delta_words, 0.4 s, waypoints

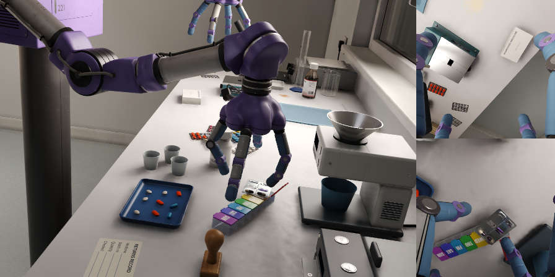R 121 419 895, 1 100 0, 96 -1 -28, 82, tips 0 -45 178, 144 0 160, -2 56 182, -144 0 159. L 65 247 1671, 0 100 0, -31 0 -95, 195, tips 0 110 179, 110 0 179, 0 -110 179, -110 0 179. Camera 478, 3 36 93, 100 -9 0

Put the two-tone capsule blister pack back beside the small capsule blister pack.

R up 1 tipaway 0 close 11t500500500i503500497m502489496r498500498 L right 0
